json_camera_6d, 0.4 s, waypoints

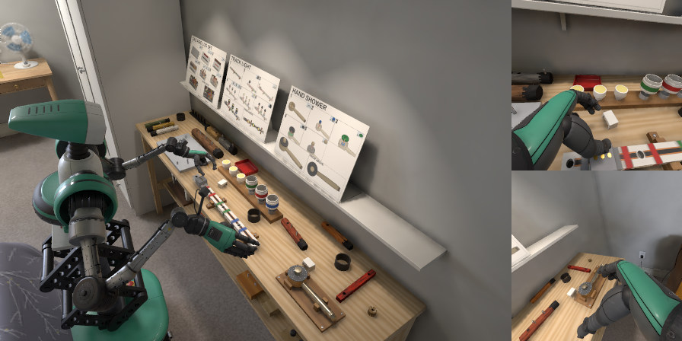R -42 212 1131, 55 22 81, 70 41 -59, 96, tips 15 -12 123, 21 106 124, 4 106 125, -13 107 122, -28 104 102. L -238 -1 1742, 46 88 6, -71 41 -56, 57, tips 16 -11 124, 24 -82 126, 6 -83 125, -10 -40 61, -22 -40 55. Base. Camera 1096, 1 -82 -58
{"right": {"position": [-0.042, 0.212, 1.131], "rotation": [0.462, -0.884, -0.071, 0.698, 0.412, -0.586], "gripper": 0.096, "thumb": [0.015, -0.012, 0.123], "index": [0.021, 0.106, 0.124], "middle": [0.004, 0.106, 0.125], "ring": [-0.013, 0.107, 0.122], "little": [-0.028, 0.104, 0.102]}, "left": {"position": [-0.238, -0.001, 1.742], "rotation": [0.526, -0.215, -0.823, -0.714, 0.414, -0.565], "gripper": 0.057, "thumb": [0.016, -0.011, 0.124], "index": [0.024, -0.082, 0.126], "middle": [0.006, -0.083, 0.125], "ring": [-0.010, -0.040, 0.061], "little": [-0.022, -0.040, 0.055]}, "base": [0.000, 0.000, 0.000]}

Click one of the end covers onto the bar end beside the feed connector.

{"right": {"position": [-0.042, 0.212, 1.131], "rotation": [0.462, -0.884, -0.071, 0.698, 0.412, -0.585], "gripper": 0.096, "thumb": [0.015, -0.012, 0.123], "index": [0.021, 0.106, 0.124], "middle": [0.004, 0.106, 0.125], "ring": [-0.013, 0.107, 0.122], "little": [-0.028, 0.104, 0.102]}, "left": {"position": [-0.208, 0.005, 1.758], "rotation": [0.587, -0.236, -0.775, -0.649, 0.436, -0.624], "gripper": 0.055, "thumb": [0.015, -0.012, 0.124], "index": [0.023, -0.082, 0.126], "middle": [0.006, -0.082, 0.126], "ring": [-0.010, -0.040, 0.065], "little": [-0.021, -0.039, 0.059]}, "base": [0.000, 0.000, 0.000]}
